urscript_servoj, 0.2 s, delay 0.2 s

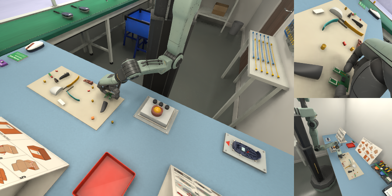R joints 42 -11 122 -36 -97 65, 264 -316 14, 0 -1 -100, -42 -91 0, 19, tips 22 29 129, 23 83 131, 8 53 81, -14 50 72. Torso joints 650. Base. Camera 766 -152 621, -64 6 -76, -4 99 11
servoj([0.7308, -0.1907, 2.1225, -0.6216, -1.6848, 1.1288])
rq_move(212)
set_thumb([0.022, 0.029, 0.129])
set_index([0.023, 0.083, 0.131])
set_middle([0.008, 0.053, 0.081])
set_ring([-0.014, 0.050, 0.072])
set_torso([0.650])
set_base([0.000, 0.000, 0.0000])

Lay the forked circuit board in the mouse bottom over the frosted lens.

servoj([0.7313, -0.1762, 2.1715, -0.6263, -1.7377, 1.0903])
rq_move(245)
set_thumb([0.022, 0.033, 0.128])
set_index([0.024, 0.079, 0.130])
set_middle([0.008, 0.054, 0.078])
set_ring([-0.014, 0.051, 0.069])
set_base([0.000, 0.000, -0.0003])
